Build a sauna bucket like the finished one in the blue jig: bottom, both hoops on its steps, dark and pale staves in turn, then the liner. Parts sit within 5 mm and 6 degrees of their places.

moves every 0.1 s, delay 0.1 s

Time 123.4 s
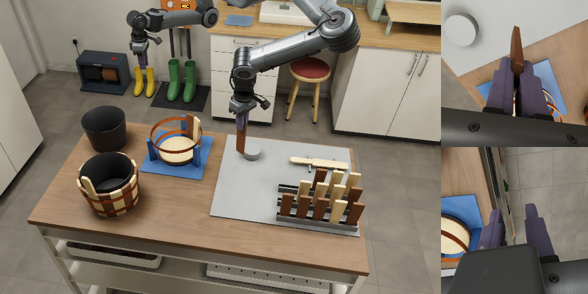C544 R411720612500600500509500600025e481683666 L516717507500600500427500432010e579611483

L462490532501515500500
L462492533501514500500
L461493533500514500500e437508497
L461494534500514500500e432500501
L462496533500514500500e431494506
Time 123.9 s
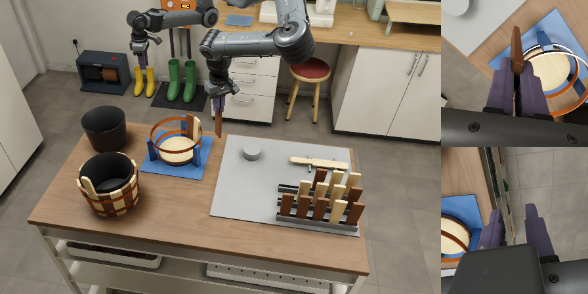C544 R411720612500600500509500600025e481683666 L495712525500600500411500455010e548617478

L462498533500515500500e432490511
L464499531500514500500e439492516
L471499524500511500500
L481500517501507500500
L491500509501503500500
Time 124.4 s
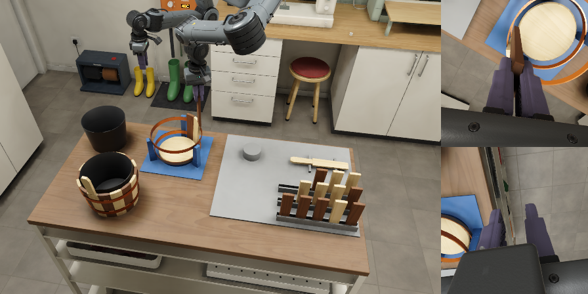C544 R411720612500600500509500600025e481683666 L476711540500600500403500477010e515614484

hold
hold
hold
L506516500499500505500
L512533500497501509500
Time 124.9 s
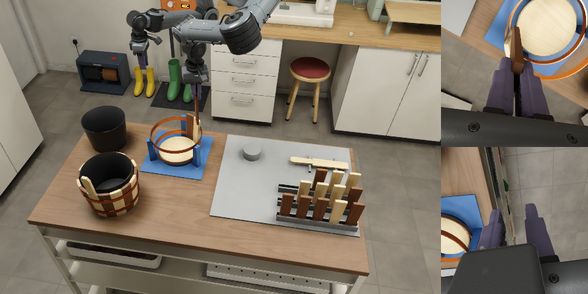C544 R411720612500600500509500600025e482683666 L475712542499600500402499479010e512614485

L510541501498500507500
L501542502e504525507
L498542502e498522509
L498539503
L500533502
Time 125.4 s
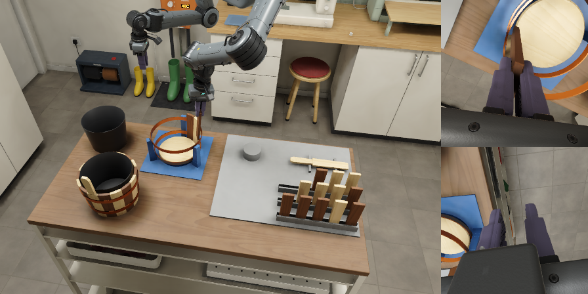C544 R411720612500600500509500600025e481683666 L477735543491600498403491479010e517628487

L500526502
L500520502
L500516502
L500515500
L500515500
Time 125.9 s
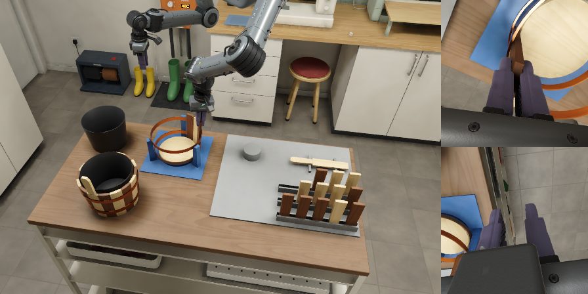C544 R411720612500600500509500600025e481683666 L477747543491600498403491479010e517636490

L499514500
L499511500
L499507499
hold
L500500500
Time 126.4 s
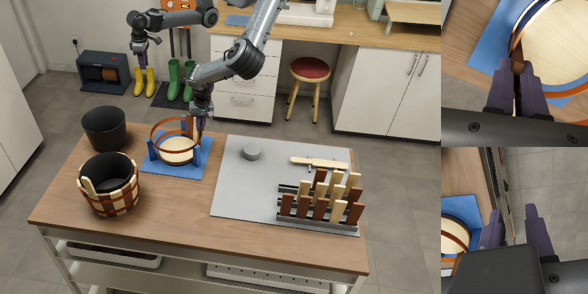C544 R411720612500600500509500600025e482683666 L477753543491600498403491479010e517640492

hold
L500500500499500500520
hold
hold
hold
hold
